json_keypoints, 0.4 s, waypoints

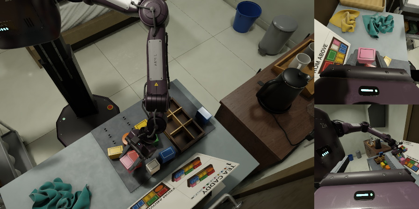R 319 -99 477, -8 99 -7, 99 8 -11, 110. L 612 245 186, 31 -66 -69, -90 -43 0, 50. Base. Camera 845 272 1015, -46 16 -87, 29 96 2
{"right": {"points": [329.3, -218.0, 484.7, 254.8, -103.6, 483.9, 383.6, -93.7, 469.1]}, "left": {"points": [574.6, 323.4, 268.4, 580.3, 229.8, 185.7, 643.3, 259.6, 185.8]}, "base": [0.0, 0.0, 0.000]}

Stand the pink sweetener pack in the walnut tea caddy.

{"right": {"points": [328.9, -216.1, 485.2, 254.5, -101.8, 484.3, 383.3, -92.0, 469.3]}, "left": {"points": [518.0, 406.9, 278.5, 563.9, 325.0, 196.8, 606.4, 375.8, 196.5]}, "base": [-0.2, 0.0, 0.000]}
